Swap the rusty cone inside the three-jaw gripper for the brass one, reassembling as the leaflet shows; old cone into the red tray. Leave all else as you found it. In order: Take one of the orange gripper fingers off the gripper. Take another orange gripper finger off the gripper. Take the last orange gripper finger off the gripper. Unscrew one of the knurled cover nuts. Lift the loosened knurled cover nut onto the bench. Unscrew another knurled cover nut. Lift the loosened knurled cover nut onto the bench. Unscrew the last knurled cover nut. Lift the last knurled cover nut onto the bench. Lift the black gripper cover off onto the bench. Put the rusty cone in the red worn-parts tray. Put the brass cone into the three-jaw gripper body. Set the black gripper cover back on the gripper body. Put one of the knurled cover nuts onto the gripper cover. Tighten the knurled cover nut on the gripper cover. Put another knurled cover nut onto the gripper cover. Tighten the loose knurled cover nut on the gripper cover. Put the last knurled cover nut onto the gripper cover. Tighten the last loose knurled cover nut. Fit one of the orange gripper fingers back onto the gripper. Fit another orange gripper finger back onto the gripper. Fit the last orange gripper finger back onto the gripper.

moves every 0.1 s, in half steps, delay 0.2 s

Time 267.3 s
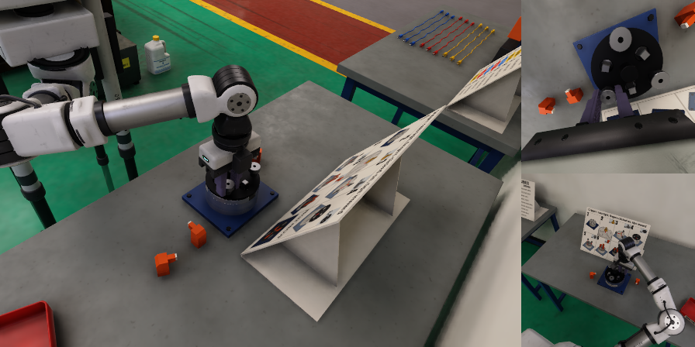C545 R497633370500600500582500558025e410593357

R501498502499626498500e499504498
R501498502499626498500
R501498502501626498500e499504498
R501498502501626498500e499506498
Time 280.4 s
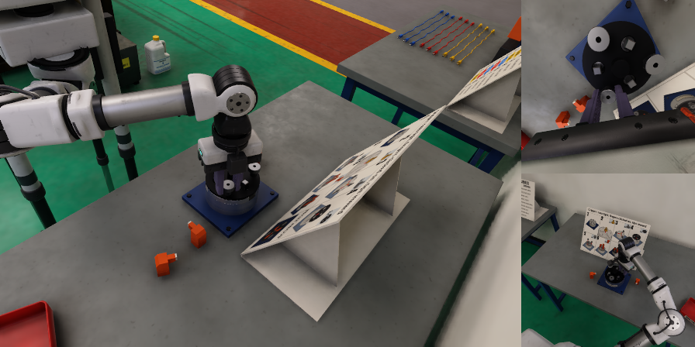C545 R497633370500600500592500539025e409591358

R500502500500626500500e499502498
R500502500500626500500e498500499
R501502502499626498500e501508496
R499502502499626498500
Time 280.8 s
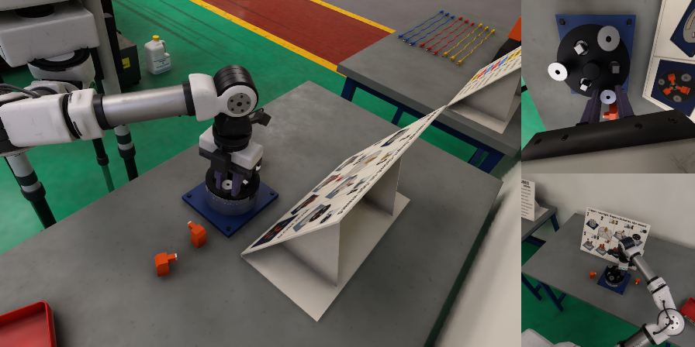C545 R497633370500600500582500443025e409590358

R499502502501626498500e499506498
R498502501502626499500e498502499
R499502502502624499500e501508496
R499502502500626500500e498496501
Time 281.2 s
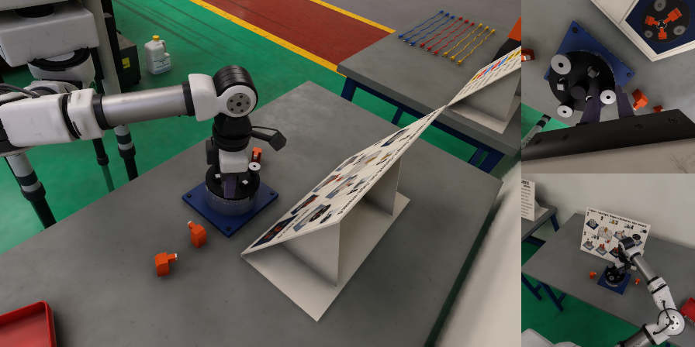C545 R497633370500600500517500401025e409590358

R499502502500626500500e501506498
R499502502502626499500
R499502502502624499500e499504498
R499502502502626499500e500500500
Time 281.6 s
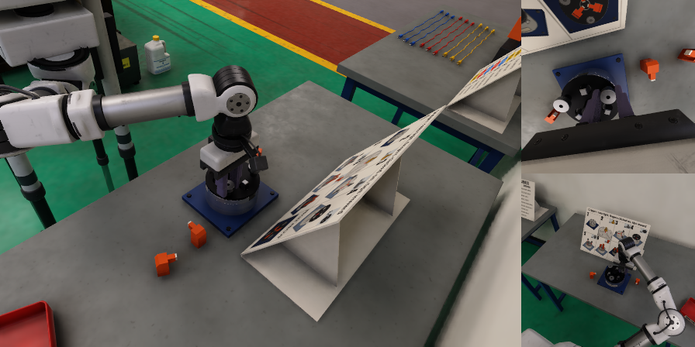C545 R497633370500600500426500433025e409590358

R499502502502626499500e501508498
R499502504502626499500e498498501
R499502504502626499500e501506498
R501502504502626499500e498498501
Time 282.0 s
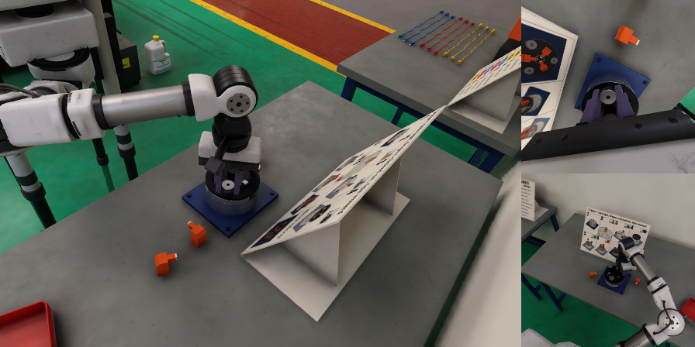C545 R497633370500600500400500505025e409590358

R501502504501616498515
R501502502501574498510
R501502502502530499500
hold
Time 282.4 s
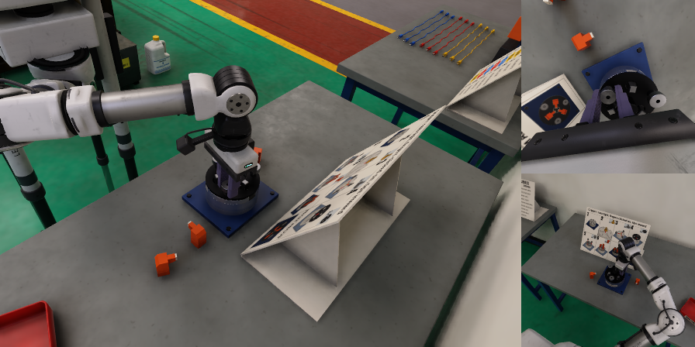C545 R497633370500600500447500585025e409588359

R501500502500500500500
hold
R500498500500492500500
R500500500500452500500
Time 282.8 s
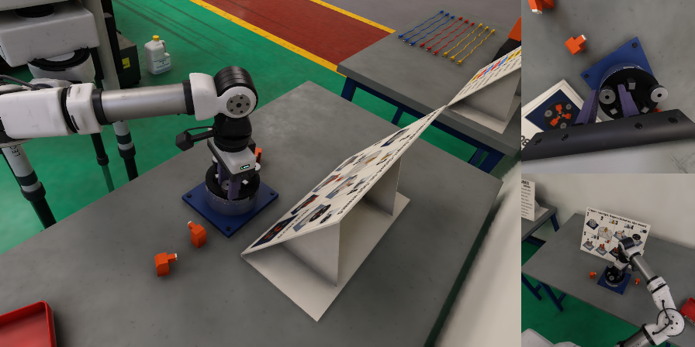C545 R497633370500600500452500588035e409587359

R500500500500406500500
R500500500500382500500e510542483
R499500498500380500500
R499500498498380501500
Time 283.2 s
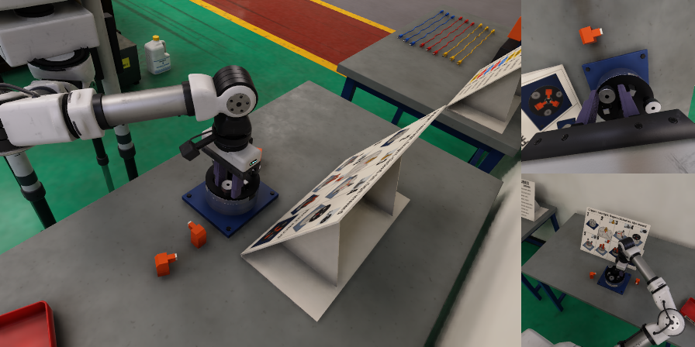C545 R497633370500600500419500559035e409590358

R500500500498378501500
R501500502500378500500
R500502500500378500500e503510497
R500500500500378500500
